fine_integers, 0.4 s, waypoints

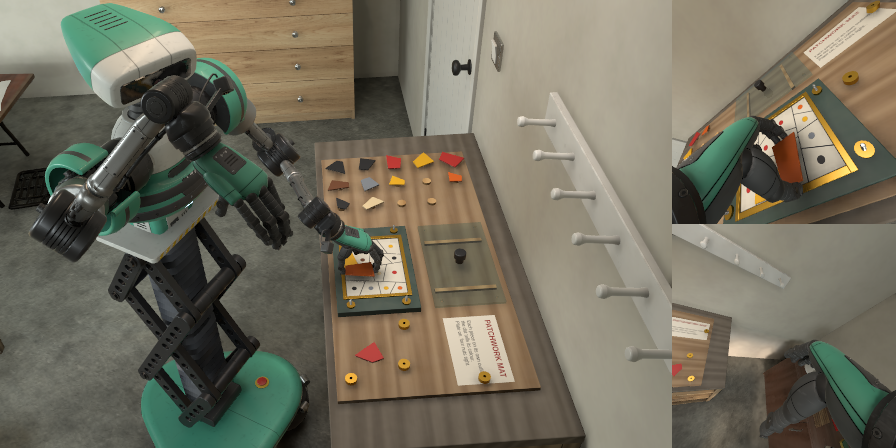R 508 -305 640, 0 0 -100, 100 0 0, 96, tips 15 -12 123, 21 106 124, 4 106 125, -13 107 122, -28 104 102. L 430 189 57, 0 1 -100, -81 -58 0, 70, tips 15 -6 125, 24 -90 125, 6 -90 125, -10 -41 64, -22 -40 57. Base. Camera 1012 -924 1319, -38 65 -66, 88 47 -4
50773,-30547,63956,22216,22203,-45,9600,1493,-1202,12307,2112,10563,12424,394,10632,12533,-1255,10667,12163,-2815,10435,10223,42962,18937,5692,-27929,14314,105,6953,1499,-577,12466,2389,-9022,12520,632,-9038,12521,-976,-4084,6404,-2162,-3982,5736,0,0,0

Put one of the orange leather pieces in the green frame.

50745,-30518,63960,22218,22220,-3,9600,1492,-1200,12307,2112,10562,12425,393,10631,12533,-1256,10666,12164,-2816,10434,10224,42834,19045,5279,-28046,14120,96,5503,1500,-924,12485,2378,-8878,12532,630,-8904,12518,-980,-4093,6401,-2145,-3982,5720,10,9,-10
